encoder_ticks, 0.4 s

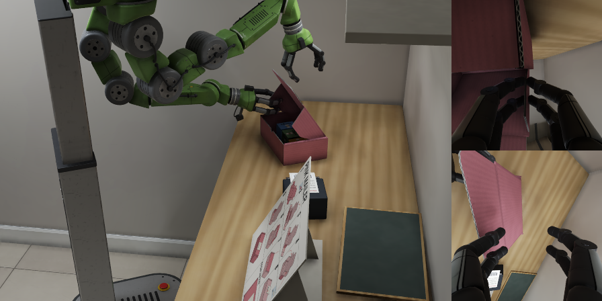R joints -18 21 77 17 35 -119 58, 650 -38 1151, 31 -1 -95, 95 -1 31, 70, tips 18 -43 147, 18 43 147, -18 42 147, -18 -43 146. L joints -11 -25 33 81 -6 -17 -81, 609 106 979, 95 -14 -26, 17 98 10, 0, tips 18 6 145, 18 -8 146, -18 -6 145, -18 8 147. Torso joints 815. Base. Camera -163 -1822 1931, 25 84 -48, 95 -30 -3
1841,2285,2919,2236,2442,689,2709,70,18,-43,147,18,43,147,-18,42,147,-18,-43,146,1922,1762,2427,2967,1975,1860,1130,0,18,6,145,18,-8,146,-18,-6,145,-18,8,147,815,0,0,2048

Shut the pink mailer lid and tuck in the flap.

1835,2214,2972,2227,2474,660,2738,70,18,-43,147,18,43,147,-18,43,147,-18,-43,146,1922,1764,2426,2965,1975,1860,1122,0,18,2,143,19,14,134,-18,1,142,-18,-19,132,815,0,0,2048
